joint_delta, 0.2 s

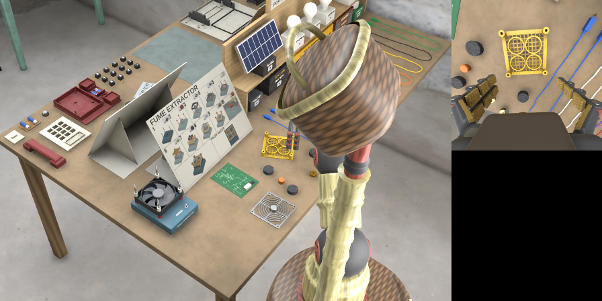R joints 49 52 22 53 0 53 -78, 532 -578 871, 0 0 -100, 48 -88 0, 132. Torso joints 278. Base. Camera -253 783 2323, 45 -55 -70, -77 -63 0

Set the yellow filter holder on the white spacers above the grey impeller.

R498521501489500491492500 B500500500
